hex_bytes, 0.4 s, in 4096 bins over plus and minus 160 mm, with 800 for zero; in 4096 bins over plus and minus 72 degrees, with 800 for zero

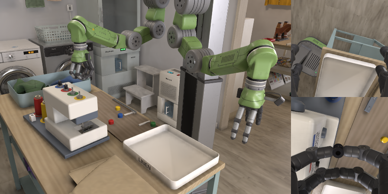R -301 404 1163, 0 100 1, 52 -1 85, 10, tips 18 -14 131, 18 12 131, -18 6 128, -18 -7 128. L 349 424 737, 0 100 0, -61 0 -79, 126, tips 18 74 147, 18 -74 147, -18 -74 147, -18 74 147. Base. Camera 1422, 1 39 92, 100 -1 0

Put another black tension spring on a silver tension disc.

5023756537FE80297BFFF7FF7EA80B80082380B80081B8088007E9808800800800800800800000800800800800800800800800800800800800800800800
